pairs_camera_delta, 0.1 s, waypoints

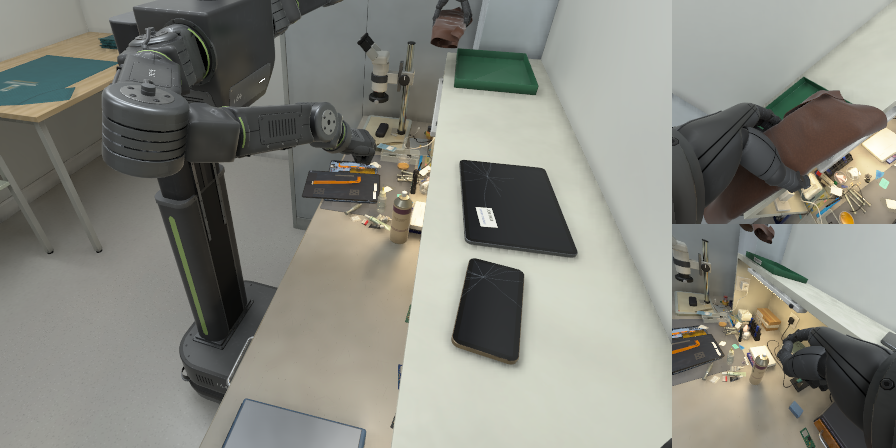R 40 -140 889, -1 47 88, 91 -36 21, 0, tips 28 65 79, 24 92 102, 5 34 53, -8 32 49, -18 31 46. L 322 -561 1152, -7 87 49, -94 -23 26, 65, tips 14 2 104, 18 -79 105, 3 -72 106, -11 -72 102, -23 -84 88. Base. Camera 1525, 1 -78 -62

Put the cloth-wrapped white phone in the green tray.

R: position x=-1 y=+0 z=-1 rotation rx=+0.1 ry=-0.1 rz=-0.1 thumb thumb_x=+0 thumb_y=+1 thumb_z=+1 index index_x=+0 index_y=+0 index_z=+0 middle middle_x=+0 middle_y=+0 middle_z=+2 ring ring_x=+0 ring_y=+0 ring_z=+0 little little_x=+0 little_y=+0 little_z=+0 | L: position x=+0 y=+0 z=-1 rotation rx=+0.1 ry=+0.2 rz=+0.0 grip=-15 thumb thumb_x=-1 thumb_y=-17 thumb_z=+1 index index_x=+0 index_y=+12 index_z=+1 middle middle_x=+0 middle_y=+2 middle_z=+0 ring ring_x=+0 ring_y=+1 ring_z=+0 little little_x=+0 little_y=+0 little_z=+0 | base forward=+3 left=+4 turn_left=+0.0
